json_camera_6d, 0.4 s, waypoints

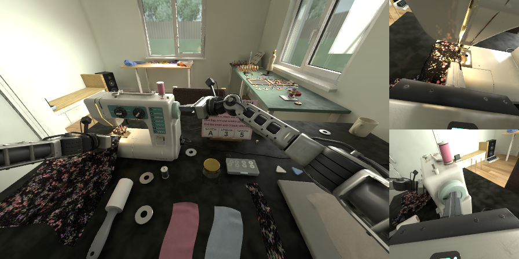R -50 -89 541, -87 -3 50, 44 -51 74, 0. L -386 37 626, 9 -8 99, 99 11 -8, 0. Base. Head 6 34. Camera 478, 0 -83 -57
{"right": {"position": [-0.050, -0.089, 0.541], "rotation": [-0.231, -0.858, -0.459, 0.443, -0.512, 0.736], "gripper": 0.000}, "left": {"position": [-0.386, 0.037, 0.626], "rotation": [0.105, -0.991, -0.087, 0.991, 0.112, -0.079], "gripper": 0.000}, "base": [0.000, 0.000, 0.000], "head": [0.100, 0.601]}

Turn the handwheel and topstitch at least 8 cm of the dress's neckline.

{"right": {"position": [-0.055, -0.052, 0.560], "rotation": [-0.235, -0.858, -0.456, 0.435, -0.513, 0.740], "gripper": 0.000}, "left": {"position": [-0.387, 0.039, 0.627], "rotation": [0.104, -0.991, -0.084, 0.991, 0.111, -0.079], "gripper": 0.000}, "base": [0.000, 0.000, 0.000], "head": [0.100, 0.599]}
